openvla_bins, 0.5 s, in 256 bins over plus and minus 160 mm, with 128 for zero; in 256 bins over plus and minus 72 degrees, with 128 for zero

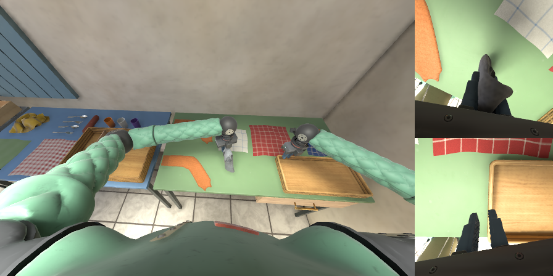R 455 105 796, 0 61 79, 98 -14 10, 16. L 104 67 818, 3 61 80, 95 -25 15, 14. Base. Head 0 52. Camera 1668, 0 -61 -79

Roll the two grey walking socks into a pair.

128 128 128 128 128 128 37 158 150 156 131 142 128 23 128 128 128 128 128
